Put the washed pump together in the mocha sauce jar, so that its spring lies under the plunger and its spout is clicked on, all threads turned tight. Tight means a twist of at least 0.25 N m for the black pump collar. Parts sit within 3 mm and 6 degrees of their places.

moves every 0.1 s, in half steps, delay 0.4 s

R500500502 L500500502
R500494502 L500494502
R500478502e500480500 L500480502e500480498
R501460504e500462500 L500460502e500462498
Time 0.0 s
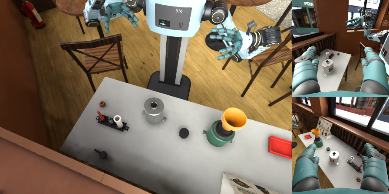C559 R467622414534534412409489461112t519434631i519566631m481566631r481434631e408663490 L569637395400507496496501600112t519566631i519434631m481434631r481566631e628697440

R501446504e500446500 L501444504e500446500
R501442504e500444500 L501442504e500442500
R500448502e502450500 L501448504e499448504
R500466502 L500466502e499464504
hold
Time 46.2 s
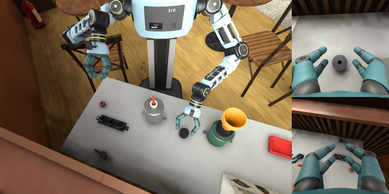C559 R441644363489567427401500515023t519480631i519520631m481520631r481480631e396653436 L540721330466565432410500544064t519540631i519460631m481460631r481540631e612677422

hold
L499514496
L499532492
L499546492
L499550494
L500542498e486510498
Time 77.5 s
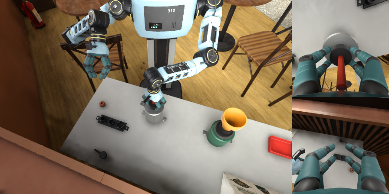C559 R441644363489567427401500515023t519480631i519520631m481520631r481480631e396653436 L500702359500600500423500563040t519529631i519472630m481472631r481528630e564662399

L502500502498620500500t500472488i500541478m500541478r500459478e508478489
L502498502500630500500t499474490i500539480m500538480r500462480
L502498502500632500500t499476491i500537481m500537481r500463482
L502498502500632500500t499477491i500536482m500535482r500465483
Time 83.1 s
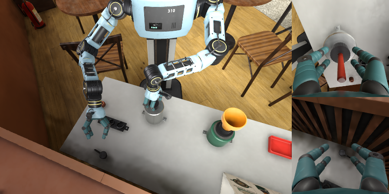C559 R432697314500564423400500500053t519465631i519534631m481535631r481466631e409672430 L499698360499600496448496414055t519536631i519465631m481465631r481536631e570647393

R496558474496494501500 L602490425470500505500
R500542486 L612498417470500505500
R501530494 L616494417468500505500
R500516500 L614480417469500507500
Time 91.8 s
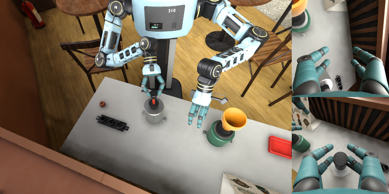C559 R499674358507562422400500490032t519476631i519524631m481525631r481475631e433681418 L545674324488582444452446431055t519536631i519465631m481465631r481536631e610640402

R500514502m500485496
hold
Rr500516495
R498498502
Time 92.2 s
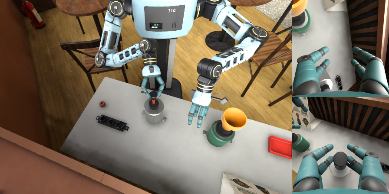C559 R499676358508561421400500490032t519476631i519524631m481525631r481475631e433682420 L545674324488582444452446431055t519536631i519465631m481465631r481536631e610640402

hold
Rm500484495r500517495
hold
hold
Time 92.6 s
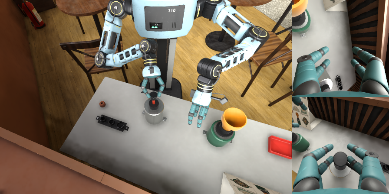C559 R499677358508561421400500490032t519476631i519524631m481525631r481475631e432682420 L545674324488582444452446431055t519536631i519465631m481465631r481536631e610640402

hold
Rt500492501i500508500m500491497r500509497
Rt500491500i500509500m500494497r500506497
Rt500492500m500495497r500505497
Rm500496498r500504498
Rm500498499r500503499
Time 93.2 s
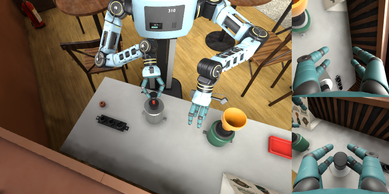C559 R499677358507561421400500490032t519476631i519524631m481525631r481475631e432682420 L545674324488582444452446431055t519536631i519465631m481465631r481536631e610640402

Rm500499500r500501499
R500496502m500499500r500500499
R500486502m500501500r500499500
R500476502m500502500r500498500
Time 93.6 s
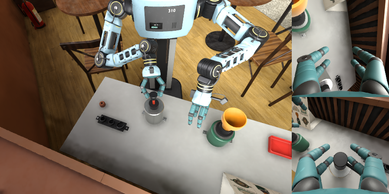C559 R499677358507561422400500490049t519467631i519532631m481526630r481474630e432682420 L545674324488582444452446431055t519536631i519465631m481465631r481536631e610640402

R500474502m500503500r500497501
R500478502m500504501r500495501
R500484502m500504501r500495501
Rm500504501
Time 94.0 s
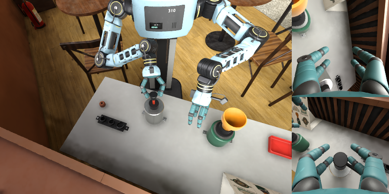C559 R499677358507561421400500490049t519467631i519532631m481527630r481473629e433682420 L545674324488582444452446431055t519536631i519465631m481465631r481536631e610640402

R498496502
hold
hold
Rt500507500i500493500m500493500r500507500
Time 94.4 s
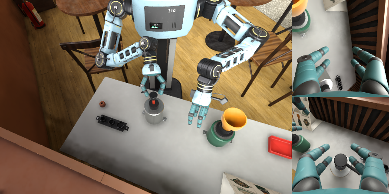C559 R499673358508562422400500490049t519467631i519532631m481531631r481469630e434681418 L545674324488582444452446431055t519536631i519465631m481465631r481536631e610640402

Rt500512500i500488500m500488500r500512500
Rt500512500i500488500m500488500
Rt500512500i500488500m500488500r500512500
Rt500502499i500496499m500496499r500503499
Rt500505498i500491497m500491497r500509497
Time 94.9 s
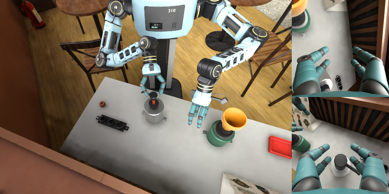C559 R499673358508561421400500490049t519467631i519532631m481533631r481468631e434681418 L545674324488582444452446431055t519536631i519465631m481465631r481536631e610640402

Rt500501500i500498500m500498500r500501500
Rt500504500i500494499m500494499r500505499
Rt500506499i500492498m500492498r500507498
Rt500499500i500499500m500499500r500500501
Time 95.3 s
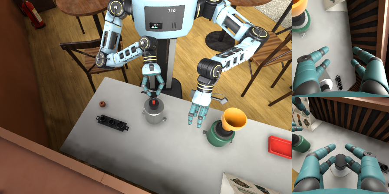C559 R499673358507561421400500490021t519482631i519519631m481519631r481481631e434681418 L545674324488582444452446431055t519536631i519465631m481465631r481536631e610640402

Rt500502500i500496499m500496499r500504500
Rt500499501i500502501m500502501r500497501
Rt500503499i500496499m500496499r500503499
R500504502t500498501i500503502m500503502r500498502
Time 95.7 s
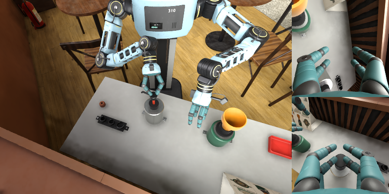C559 R499673358507561421400500490012t519485630i519513630m481513630r481486629e434681418 L545674324488582444452446431055t519536631i519465631m481465631r481536631e610640402

R500508502t500499501i500504502m500504502r500498502
R498512502
R498514502
R498514502r500499500
R498518502i500501500
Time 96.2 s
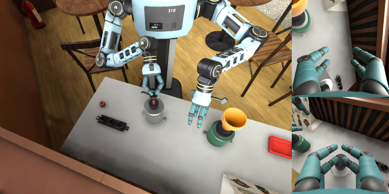C559 R499673358508561421400500490008t519486630i519510629m481511629r481487630e434681418 L545674324488582444452446431055t519536631i519465631m481465631r481536631e610640402

R498524500m500502500
R498500500500500500500m500503501
R498498500502500502500
Rr500499501
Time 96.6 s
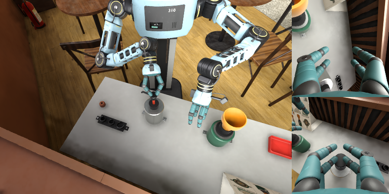C559 R499674358508561421400500490014t519485631i519515631m481514631r481485631e433682419 L545674324488582444452446431055t519536631i519465631m481465631r481536631e610640402

Rm500503501
R501498504500500500500m500503501
hold
R500500502m500501500
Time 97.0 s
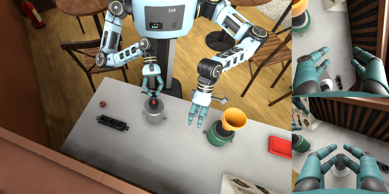C559 R499674358507561421400500490014t519485631i519515631m481514631r481485631e434682419 L545674323488582444452446431055t519536631i519465631m481465631r481536631e610640402

Rm500499500
R498498500t500495500i500505500m500503500r500496500
R495480497t500483500i500517500m500517499r500483499
R490462487502500500500t500473500i500527500m500531498r500472499
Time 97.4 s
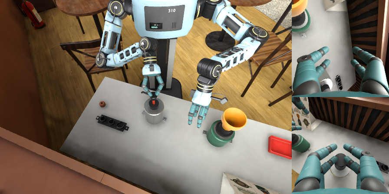C559 R499674358507561421400500491014t519485631i519515631m481517631r481484631e434682419 L545674324488582444452446431055t519536631i519465631m481465631r481536631e610640402

R473458458m500524500r500477500
R452466429504500501500m500514500e483470480
R426458427506500501500m500504500e467464485
R408438446506500499500e458460488
R400416483506500499500e456458491
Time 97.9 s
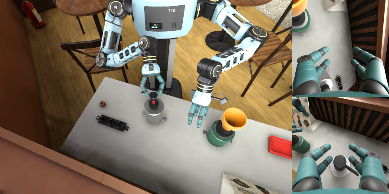C559 R498671356507562422400500490051t519465632i519533632m481535631r481466631e434681418 L545674324488582444452446431055t519536631i519465631m481465631r481536631e610640402

R405402515e458458490
R414402534504500501500e462456490
R423410541e450446494
R435432537e440444505
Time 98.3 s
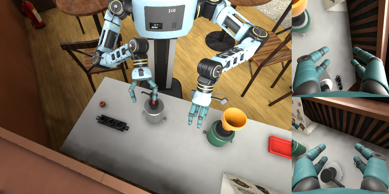C559 R487663345507565424400500490069t519457631i519542631m481543631r481457632e431676415 L545674323488582444452446431055t519536631i519465631m481465631r481536631e610640403

R448458532502500502500e439450514
R465480524e458468515
Re477484510
R495496505502502500500
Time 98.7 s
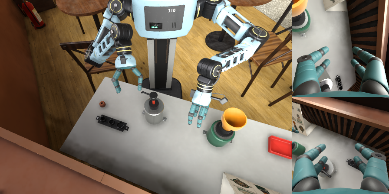C559 R473648350508566425401500490069t519457631i519542631m481543631r481457632e423669414 L545674324488582444452446431055t519536631i519465631m481465631r481536631e610640403

R500498502
hold
R500500502500500500500
hold
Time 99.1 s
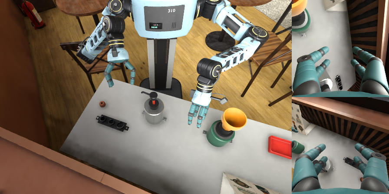C559 R467644353508567426401500490069t519457631i519543631m481543631r481457631e415663416 L545674324488582444452446431055t519536631i519465631m481465631r481536631e610640403

hold
hold
hold
hold
hold
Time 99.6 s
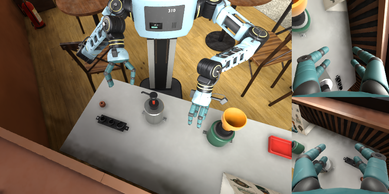C559 R467644353507567426400500490069t519457631i519543631m481543631r481457631e415662416 L545674324488582444452446431055t519536631i519465631m481465631r481536631e610640403

hold
hold
hold
hold
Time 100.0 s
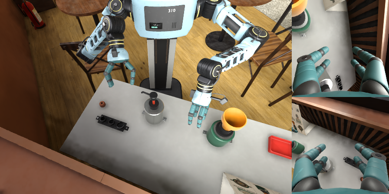C559 R467644353507567426400500490069t519457631i519543631m481543631r481457631e415662416 L545674324488582444452446431055t519536631i519465631m481465631r481536631e610640403

hold
hold
hold
hold
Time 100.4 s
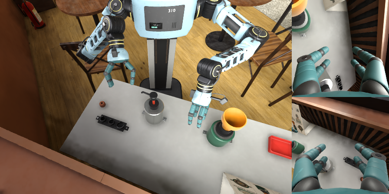C559 R467644353507567426400500490069t519457631i519543631m481543631r481457631e415662416 L545674324488582444452446431055t519536631i519465631m481465631r481536631e610640403

done
